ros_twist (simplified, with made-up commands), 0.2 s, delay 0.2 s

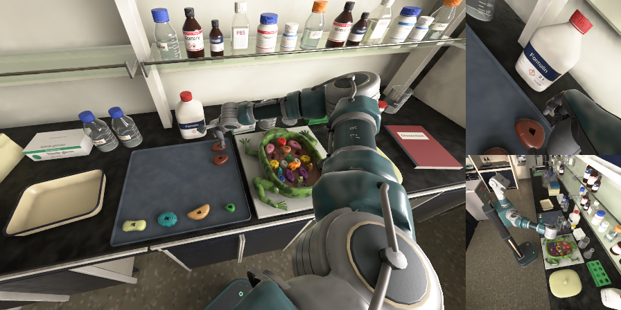R 590 -341 52, 0 -1 -100, 98 -17 0, 40, tips 14 9 124, 15 84 125, 6 43 74, -10 40 66, -21 39 60. Base. Head -38 49. Camera 115 -53 601, 51 -40 -76, -61 -79 0

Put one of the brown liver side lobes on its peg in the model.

twist: {linear: {x: 0.000, y: 0.000, z: 0.000}, angular: {x: 0.00, y: 0.00, z: 0.00}}
gripper: {position: 0.040}
thumb: {thumb_x: 0.000, thumb_y: 0.000, thumb_z: 0.000}
index: {index_x: 0.000, index_y: 0.000, index_z: 0.000}
middle: {middle_x: 0.000, middle_y: 0.000, middle_z: 0.000}
ring: {ring_x: 0.000, ring_y: 0.000, ring_z: 0.000}
little: {little_x: 0.000, little_y: 0.000, little_z: 0.000}
cmd_vel: {linear: {x: 0.000, y: 0.000}, angular: {z: 0.00}}
head: {pan: 0.00, tilt: 0.00}
